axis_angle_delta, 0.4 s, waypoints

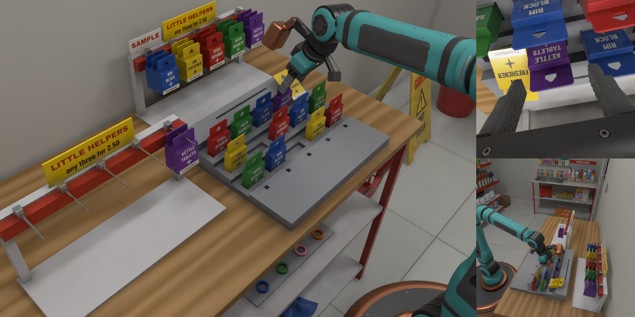R 599 -324 151, 40 -13 -91, 31 95 0, 69. Camera 313 716 854, 28 -68 -68, -91 -40 2

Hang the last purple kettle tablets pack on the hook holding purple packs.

position: -0.2 -1.1 -0.2; rotation: -0.89 0.26 -0.38 0.3
